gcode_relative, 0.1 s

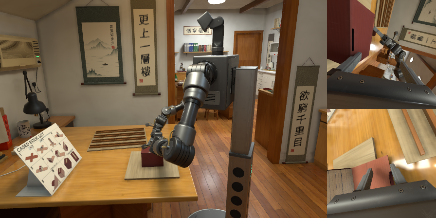R 546 -41 41, 25 57 -78, 45 -78 -42, 50. L 367 131 175, 46 -84 -29, 14 -25 96, 109. Base. Camera -242 1252 706, 44 -86 -25, -89 -45 -2

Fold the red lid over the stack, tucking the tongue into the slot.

T1 G91 G1 X-1.1 Y1.8 Z11.1 A0.4 B0.3 C0.2 S50.2
T2 G91 G1 X0.0 Y0.0 Z0.0 A0.0 B0.0 C0.0 S109.7
